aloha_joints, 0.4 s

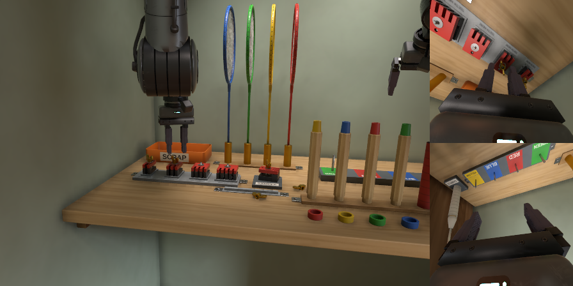R joints -2 18 0 123 -69 -79 88, 461 -255 268, 57 -8 -82, 16 99 2, 94. L joints 3 1 16 89 -2 -91 12, 437 358 90, 0 0 -100, -43 90 0, 31. Torso joints 534. Base. Camera -450 80 318, 96 18 -22, 19 -98 1
[0.051, 0.015, 0.282, 1.546, -0.044, -1.595, 0.210, 0.34, -0.031, 0.322, 0.003, 2.149, -1.213, -1.376, 1.538, 1.00, 0.534, 0.000, 0.000, 0.000]

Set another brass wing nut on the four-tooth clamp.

[-0.005, -0.015, 0.258, 1.624, -0.310, -1.619, -0.134, 0.51, -0.031, 0.322, 0.003, 2.149, -1.213, -1.376, 1.538, 1.00, 0.534, 0.000, 0.000, 0.000]
